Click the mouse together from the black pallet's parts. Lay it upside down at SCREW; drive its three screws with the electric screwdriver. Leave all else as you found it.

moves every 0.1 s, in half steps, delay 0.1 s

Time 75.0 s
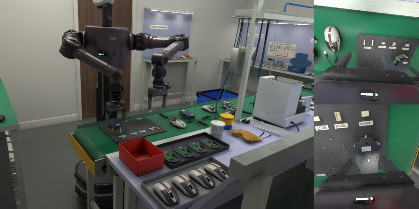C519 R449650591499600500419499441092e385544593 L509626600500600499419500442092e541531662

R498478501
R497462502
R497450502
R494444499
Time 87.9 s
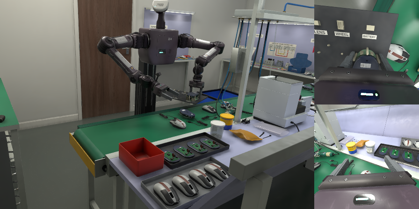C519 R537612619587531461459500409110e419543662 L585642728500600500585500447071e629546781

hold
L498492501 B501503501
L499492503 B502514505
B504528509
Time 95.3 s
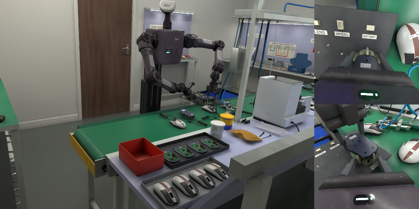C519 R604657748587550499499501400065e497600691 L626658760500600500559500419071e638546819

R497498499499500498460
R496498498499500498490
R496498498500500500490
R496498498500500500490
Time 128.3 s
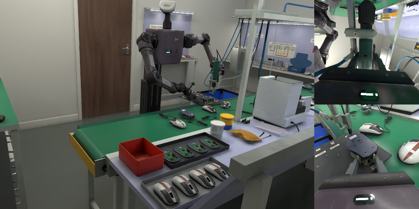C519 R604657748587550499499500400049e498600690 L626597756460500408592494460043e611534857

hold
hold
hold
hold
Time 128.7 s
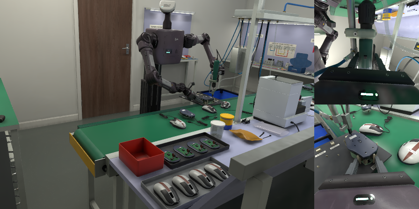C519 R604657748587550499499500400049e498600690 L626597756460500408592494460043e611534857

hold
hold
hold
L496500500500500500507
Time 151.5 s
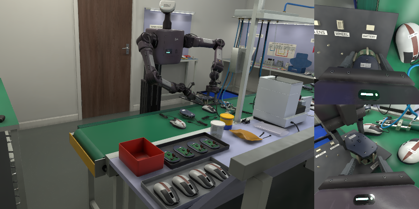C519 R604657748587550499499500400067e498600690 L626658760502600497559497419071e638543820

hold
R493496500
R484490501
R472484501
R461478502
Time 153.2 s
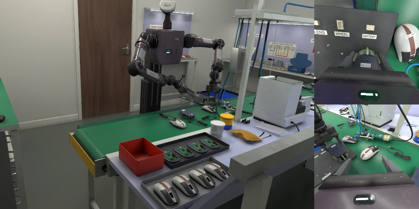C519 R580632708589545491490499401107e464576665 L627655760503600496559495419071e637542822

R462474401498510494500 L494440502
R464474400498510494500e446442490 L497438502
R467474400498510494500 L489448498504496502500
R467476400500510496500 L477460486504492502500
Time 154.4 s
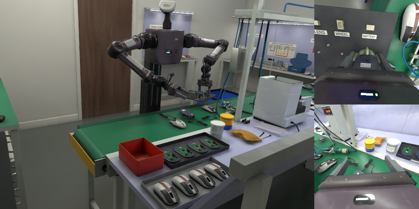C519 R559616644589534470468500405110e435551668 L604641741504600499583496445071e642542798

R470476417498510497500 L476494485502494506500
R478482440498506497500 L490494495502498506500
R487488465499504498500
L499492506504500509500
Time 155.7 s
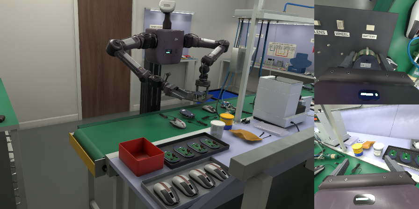C519 R553612626588531464462500407110e432548669 L600641738501600500586499449071e641543790

R502498506 L499494506
R500498504
hold
hold
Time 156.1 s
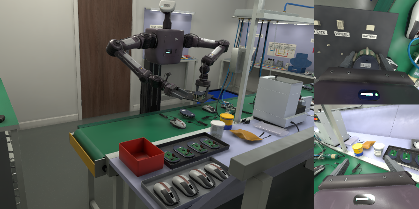C519 R553612627588531464462500407110e432548669 L600641738501600500586500449071e641543791

B501499498
B502495491
B504488480
B506481468
B509475458
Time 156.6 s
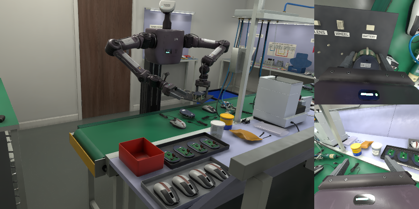C519 R548612624587531461460499409110e427548669 L598641734500600500585500447071e641543785

B510470450
B511466442
B512462435
B513458429
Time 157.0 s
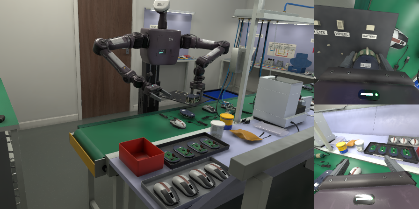C519 R517612609580531449446500416110e405548672 L583641710500600500576500435071e633543754

B514456425
B514454423
L495492503503500505500 B514454422
B514454422
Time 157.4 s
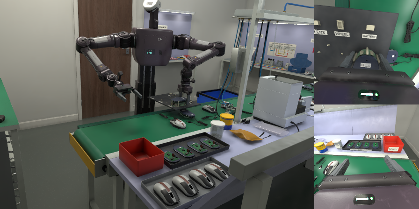C519 R467612596567531432429500430110e372548683 L554641680501600500559500419071e613543712

B514455423
B513457427
B512460432
B512463438
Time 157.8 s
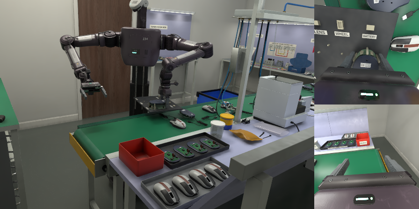C519 R407612596547531417413500450110e335548707 L513641654500600500536499407071e575543667

B511468445
B509473454
B507479463
B505484473
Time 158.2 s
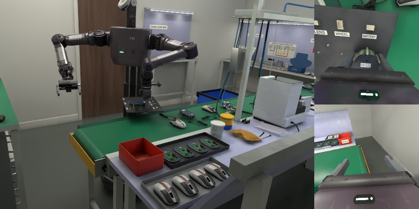C519 R374613602535531411407500464110e322548720 L487641645500600500522499403071e555543651

B503491484
hold
hold
hold
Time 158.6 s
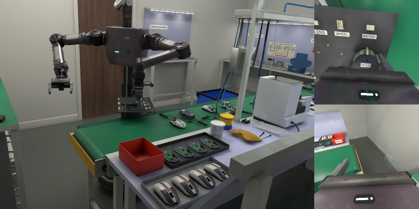C519 R363612606530531410405500469110e317548726 L477641643500600499517499401071e546543645

hold
hold
hold
hold
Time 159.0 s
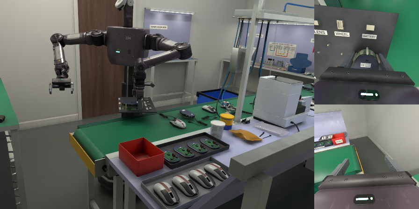C519 R364612606530531410405500469110e317548726 L479641643500600499517499401071e546543645

hold
hold
L497494488507508503500
L488494470507516503500
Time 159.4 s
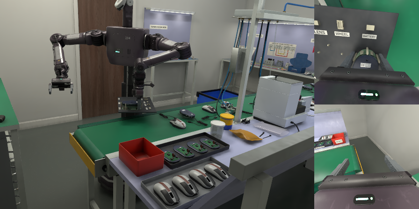C519 R363612606530531410405500469110e317548726 L478641643500600499517499401071e546543645

L478494448506526501500
L473494432504536502500
L469496422504540502500
L469496422504538502500e452492474
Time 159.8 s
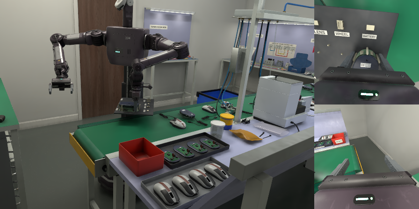C519 R363612606530531410405500469110e317548726 L474642631500600500496500400071e540542642

L469494422504538502500e447488473
L470494424504540502500e442490473
L472494423506540501500e440492477
Re501502494 L471494421506540501500e433494477
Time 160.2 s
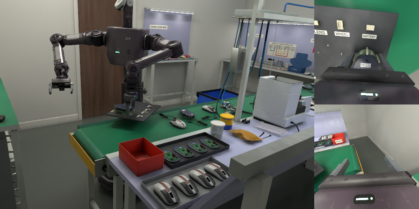C519 R363612606530531410405500469110e317548726 L467643614499600500464500407071e530540636

Re501504494 L472496423504540500500e427496478
Re501504494 L470494424502540499500e420496480
Re501504494 L470494424502540499500e414500484
L475496428503538498500e407506489
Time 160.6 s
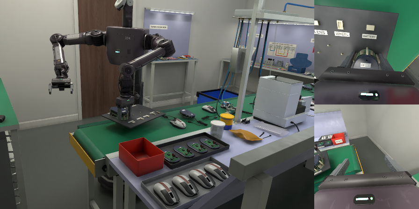C519 R363612606530531410405500469110e317548726 L460643595497600501436499423071e517539632

L480506444505530497500
L487518461502518496500
L497534485502508496500
L506542501
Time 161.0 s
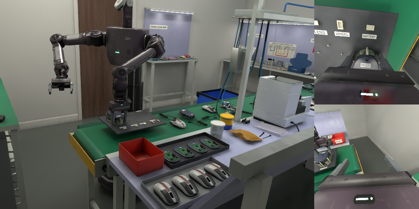C519 R363612606530531410405500469110e317548727 L454646582497600501419498441071e502542631

L510542508
L507532507
L507518507
L507508507
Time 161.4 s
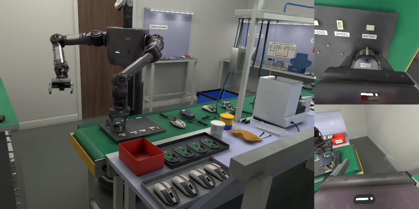C519 R363612606530531410405500469110e317548727 L454656581496600501419497441071e498549631

L506504506502500496500
L505502508
L506496506502500499500
L506496506
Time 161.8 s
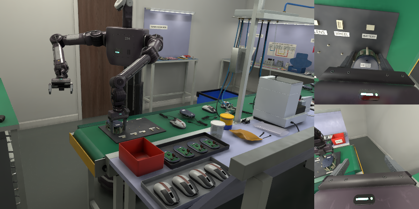C519 R363612606530531410405500469110e317548727 L454659581499600502419500442071e495551632

hold
hold
L506502506496500498521
hold
hold
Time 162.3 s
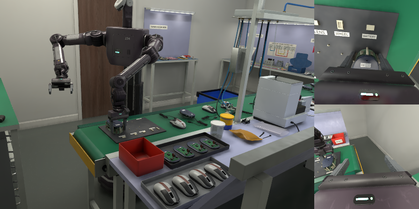C519 R363612606530531410405500469110e317548727 L454659581500600501419500442071e495550632

hold
hold
hold
hold
hold
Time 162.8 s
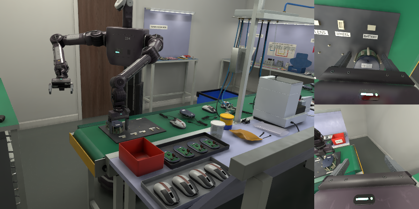C519 R363612606530531410405500469110e317548727 L455659581500600500419500442092e495551632

L502494503
L502486503
L503472501
L504460502
L502450503
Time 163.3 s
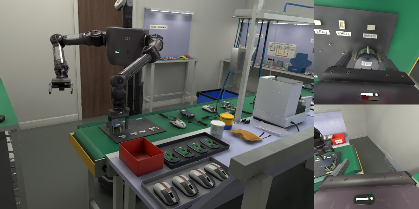C519 R363612606530531410405500469110e317548727 L455656581500600500419500442092e496549631

L505448504
L512446507
L525448513e531462499
L536448519
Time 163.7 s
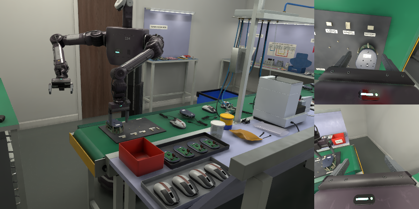C519 R363612606530531410405500469110e317548727 L455645582500600500419500442092e501542631

L548446526
L553446530
L553448530
L545456526
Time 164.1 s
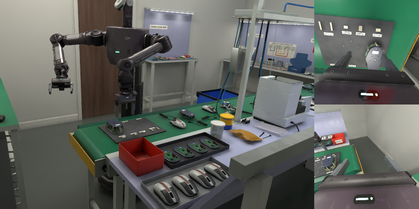C519 R363612606530531410405500469110e317548726 L464634586500600500419500442092e515533632

L532468517
L521482510
hold
hold
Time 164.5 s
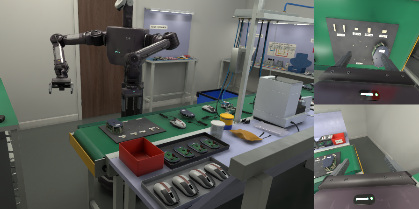C519 R363612606530531410405500469110e317548726 L472627590500600500419500442092e524528635

L501498502
hold
hold
hold
L503498501
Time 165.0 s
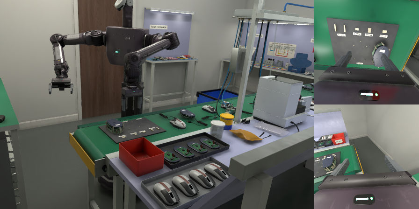C519 R363612606530531410405500469110e317548726 L472626590500600500419500442092e524528635

hold
hold
hold
hold
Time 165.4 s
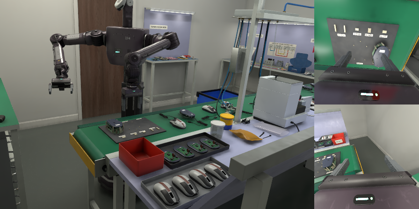C519 R363612606530531410405500469110e317548726 L472626590500600500419500442092e524528635

hold
hold
hold
hold
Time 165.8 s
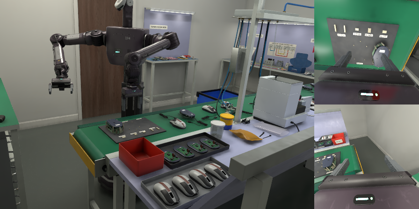C519 R363612606530531410405500469110e317548726 L472626590500600500419500442092e524528635

done
